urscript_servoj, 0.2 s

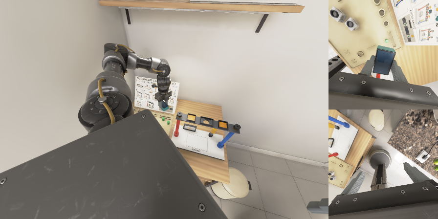R joints 128 27 -92 137 -74 35 -156, 351 -160 536, 0 0 -100, 0 -100 0, 110. L joints 87 78 -106 104 -71 -6 30, 387 546 249, 1 0 -100, 100 9 1, 45. Torso joints 920. Base. Head 58 49. Camera 92 67 833, 35 56 -75, 85 -53 0
servoj([2.2410, 0.4799, -1.6005, 2.3873, -1.2975, 0.6055, -2.7283]) # right
rq_move(0) # right
servoj([1.5177, 1.3555, -1.8545, 1.8122, -1.2438, -0.0962, 0.5317]) # left
rq_move(150) # left
set_torso([0.920])
set_base([0.000, 0.000, 0.0000])
set_head([1.0083, 0.8482])

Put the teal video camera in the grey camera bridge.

servoj([2.2433, 0.4815, -1.5992, 2.3867, -1.2978, 0.6088, -2.7294]) # right
servoj([1.6100, 1.2823, -1.8134, 1.8386, -1.3677, -0.0412, 0.7260]) # left
rq_move(173) # left
set_torso([0.919])
set_base([0.000, 0.000, -0.0003])
set_head([1.0065, 0.8487])
